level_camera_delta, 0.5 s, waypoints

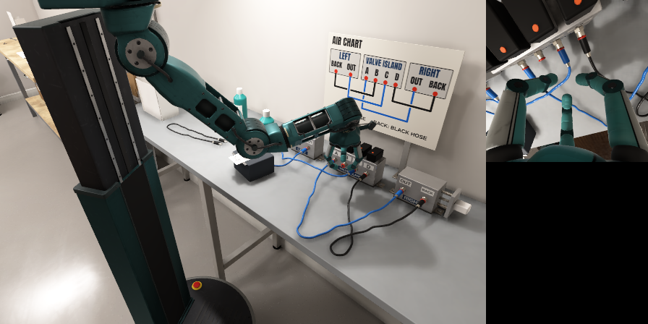R 285 613 884, 7 99 7, -26 9 -96, 34, tips 0 -26 152, 21 12 153, -22 13 152. Base. Camera 1575, -4 55 83, 100 7 0

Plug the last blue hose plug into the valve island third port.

R438507574498544506470t500513499i488493498m512493498 B500500500
